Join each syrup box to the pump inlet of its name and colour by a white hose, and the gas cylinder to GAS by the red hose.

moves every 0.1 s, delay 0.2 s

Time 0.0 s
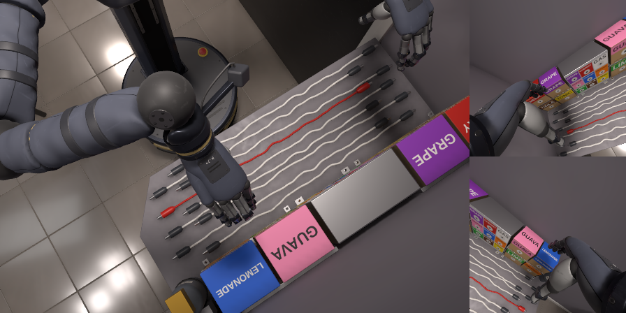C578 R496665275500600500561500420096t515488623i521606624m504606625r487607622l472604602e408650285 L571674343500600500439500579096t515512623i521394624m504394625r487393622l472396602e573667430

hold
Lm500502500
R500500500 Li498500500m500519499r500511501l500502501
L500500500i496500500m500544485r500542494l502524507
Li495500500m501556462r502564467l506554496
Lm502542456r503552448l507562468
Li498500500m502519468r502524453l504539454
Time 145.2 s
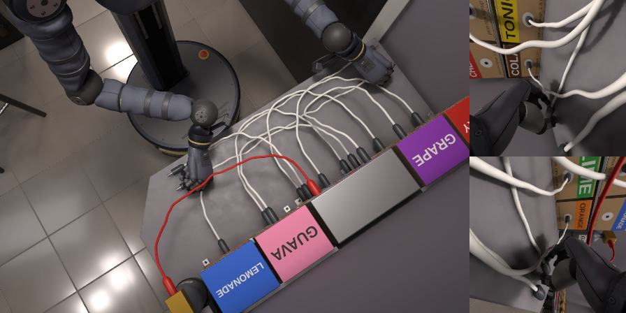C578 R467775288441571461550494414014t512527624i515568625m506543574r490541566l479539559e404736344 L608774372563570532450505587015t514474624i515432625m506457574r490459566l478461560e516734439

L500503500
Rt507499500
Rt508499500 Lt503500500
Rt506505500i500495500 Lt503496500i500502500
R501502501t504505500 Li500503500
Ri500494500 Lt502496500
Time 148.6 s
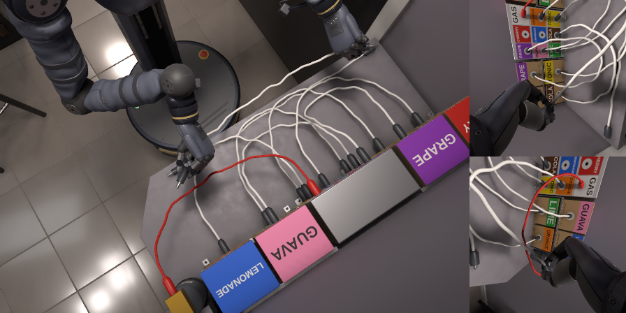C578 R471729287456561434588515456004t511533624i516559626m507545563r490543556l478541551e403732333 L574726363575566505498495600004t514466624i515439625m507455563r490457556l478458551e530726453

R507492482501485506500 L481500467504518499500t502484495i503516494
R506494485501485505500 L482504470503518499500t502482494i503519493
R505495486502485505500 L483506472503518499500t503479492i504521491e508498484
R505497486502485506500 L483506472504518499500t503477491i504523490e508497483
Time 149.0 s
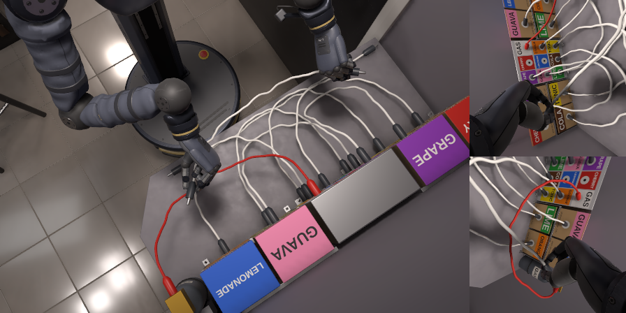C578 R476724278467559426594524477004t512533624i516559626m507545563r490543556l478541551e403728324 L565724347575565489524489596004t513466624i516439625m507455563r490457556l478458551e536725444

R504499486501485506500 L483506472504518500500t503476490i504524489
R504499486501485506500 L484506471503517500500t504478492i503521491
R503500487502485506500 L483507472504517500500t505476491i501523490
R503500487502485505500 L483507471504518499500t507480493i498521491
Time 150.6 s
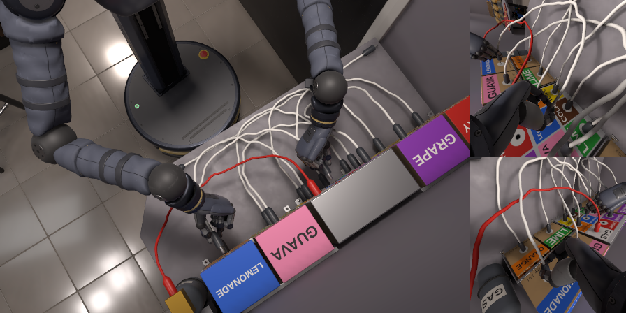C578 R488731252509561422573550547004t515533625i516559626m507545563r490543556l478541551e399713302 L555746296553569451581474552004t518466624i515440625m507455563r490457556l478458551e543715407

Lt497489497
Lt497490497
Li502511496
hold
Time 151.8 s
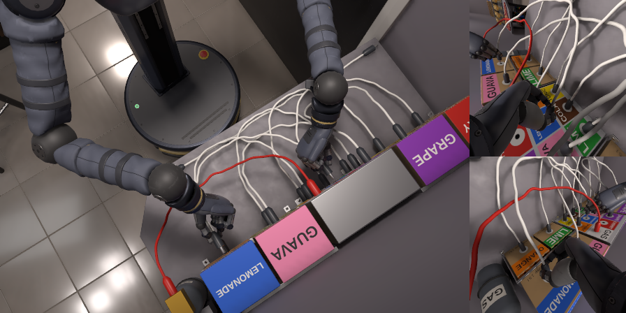C578 R488730252509561421573550547004t515533624i516559626m507545563r490543556l478541551e399713302 L556746296553569451581474552005t516466624i516439625m507454562r490457555l478458551e543715407

hold
L500500499
L500500499
hold
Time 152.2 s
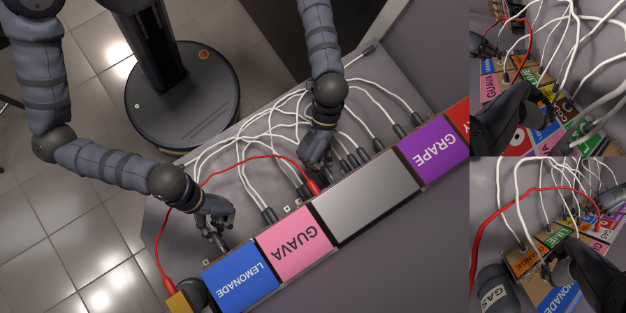C578 R488730252509561421573550547004t514533624i515559626m507545563r490543556l478541551e399713302 L556746295553569451581474552005t514466624i516439625m507454562r490457555l478458551e543715406

hold
R501501499 L502500500
R502502498 L503501500
R502501497 L503501499
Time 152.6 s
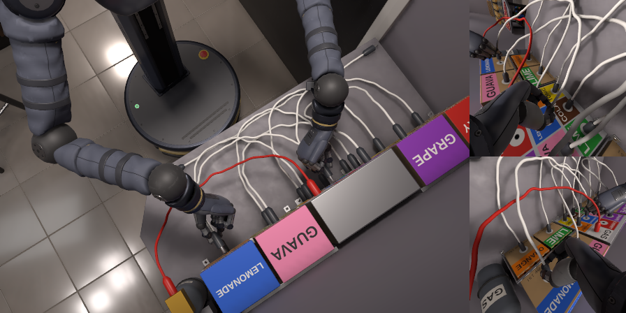C578 R488731252509561421573550547004t514533624i515559626m507545563r490543556l478541551e399713302 L556746295553569450581474552005t514466624i516439625m507454562r490457555l478458551e543715406

R502500497 L503500498
R502500497 L502499497
R502499497 L501498496
hold
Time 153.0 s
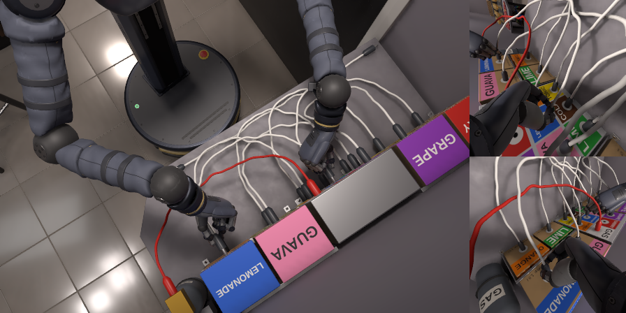C578 R489731250509561421573550547004t514533624i515559626m507545563r490543556l478541551e400712302 L557747294553569451581474552005t514466624i516439625m507454562r490457555l478458551e543714405

hold
Lt500487496i501514495
Lt500490497i501512496
Lt500487496i502514495
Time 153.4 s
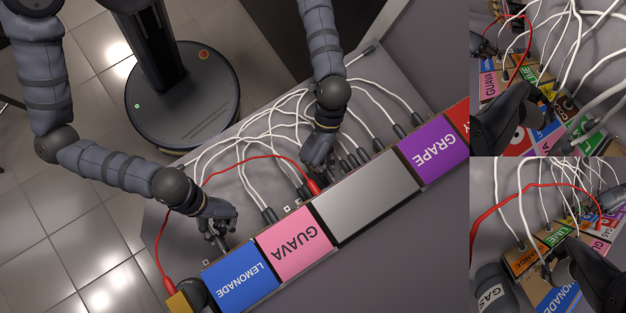C578 R489731250509561421573550547004t514533624i515559626m507545563r490543556l478541551e401712302 L557746293553569451581474552005t514466624i516439625m507454562r490457555l478458551e543714405

L501499499t501484494i503517494
R501499498 L501498498t501482493i503519493
R501499496 L502498497t501484494i503516494
R502499495 L503499496t501482494i503519493
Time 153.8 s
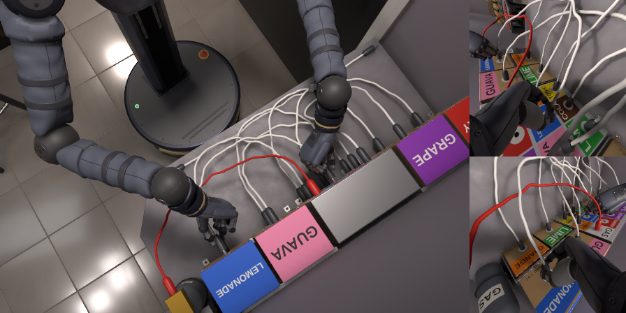C578 R489730250509561421573550547004t514533624i516559626m507545563r490543556l478541551e401712302 L557746293553569451581474552004t514466624i516439625m507454562r490457555l478458551e543714405

R503500494 L504500495t501480493i504521492
R503500493 L505500494t501477491i503523490
R503500491 L506500493t502476491i504524490
R504500490 L505500493
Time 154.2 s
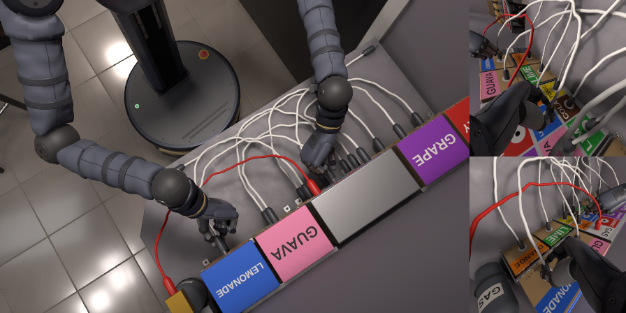C578 R489730250508562422573550547004t514533624i516559626m507545563r490543556l478541551e402712301 L558745293553569451581474552004t514466624i517440625m507454562r490457555l478458551e544713403

L504500494
hold
hold
R501501497t501514496i503484495 L503500497t500488496i502512496
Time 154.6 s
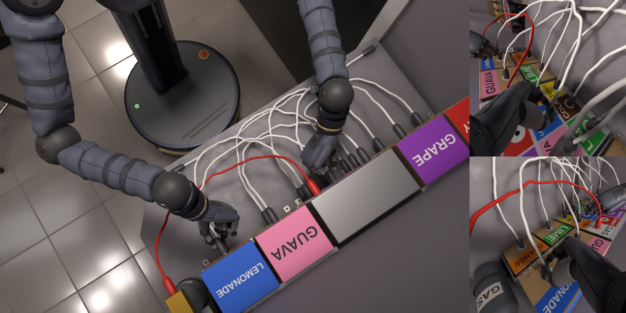C578 R490730248509562422573550547004t514533624i516559626m507545563r490543556l478541551e402711301 L558745292553569451581474552004t514466624i515440625m507454562r490457555l478458551e544713403

R500501499t500501500i500499500 L501500500t500501500i500501500
R498502503t500498500i499501500 L498501504t500502500i500499500
R496502507t500497500i499502500 L495502508t500503500i500498500
R495502509t500497499i499503499 L494502509t501503500i500497500
R495500508t501493500i500508499m500500502r500499502l500499502 L494500508t501505500i500495500m500500502r500501502l500501501
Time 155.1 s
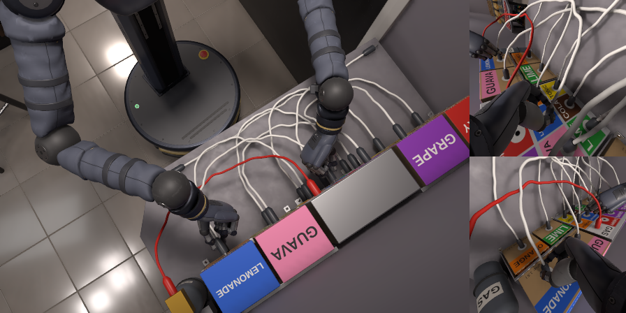C578 R489731249509561421573550547007t513531625i515561627m507545563r490543556l478541551e401712302 L558746293554568450581474552008t513468624i515438625m507454562r490457555l478458551e544714405

R498500505t501494500m500498506r500497503l500499504 Lm500503504r501504503l501503503
Rt501498500i500504499m500499505r500498506l500499503 L499501501501500500500i500498500m500501506r500501505l501502505
Rm500499507r500499504l501499505 Lm500502508r500501504
Rm500501504 Lm500500506r500500507
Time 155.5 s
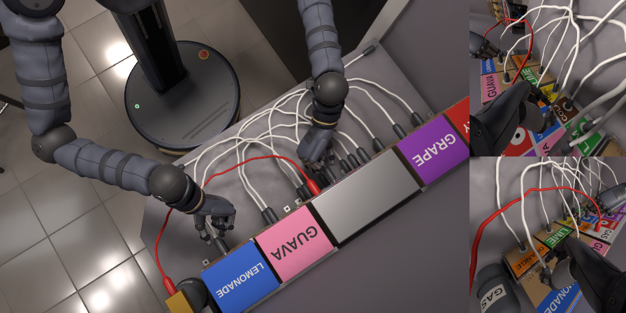C578 R488731252509561421573550547016t514525625i515568626m507544566r490541558l478540554e399712302 L556746296554568450581474552014t514473624i515433625m507456565r490459558l478461553e544715407

Rt501505500i500496500m499500506r500500505l501499504 Lt501495500i500503500m499500506r500501506l500500504
R499499501 Li500504500
R499499500t501505500i500496500 L500499500i500504500
Rt500504500i500495500m500500501 Lt500496500i500504500m500500501
